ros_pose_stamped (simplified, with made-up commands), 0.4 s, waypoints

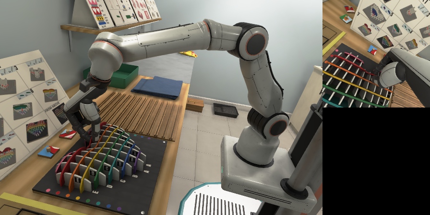R 657 310 885, -29 0 -96, 96 -3 -29, 0, tips 21 54 177, 23 78 178, 9 64 89, -14 59 80, -31 59 73. Base. Camera 344 783 1302, 17 -87 -46, -96 -25 12
pose: {position: {x: 0.6569, y: 0.3098, z: 0.8849}, orientation: {x: -0.709, y: -0.690, z: 0.107, w: 0.101}}
gripper: {position: 0.0000}
thumb: {thumb_x: 0.0211, thumb_y: 0.0539, thumb_z: 0.1767}
index: {index_x: 0.0232, index_y: 0.0783, index_z: 0.1776}
middle: {middle_x: 0.0091, middle_y: 0.0643, middle_z: 0.0894}
ring: {ring_x: -0.0143, ring_y: 0.0595, ring_z: 0.0800}
little: {little_x: -0.0312, little_y: 0.0594, little_z: 0.0726}
base: {forward: 0.0000, left: 0.0000, turn_left: 0.000}

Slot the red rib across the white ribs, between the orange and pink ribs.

pose: {position: {x: 0.6568, y: 0.3098, z: 0.8929}, orientation: {x: -0.709, y: -0.690, z: 0.107, w: 0.101}}
thumb: {thumb_x: 0.0211, thumb_y: 0.0532, thumb_z: 0.1758}
index: {index_x: 0.0231, index_y: 0.0785, index_z: 0.1767}
middle: {middle_x: 0.0091, middle_y: 0.0643, middle_z: 0.0892}
ring: {ring_x: -0.0146, ring_y: 0.0592, ring_z: 0.0800}
little: {little_x: -0.0304, little_y: 0.0591, little_z: 0.0729}
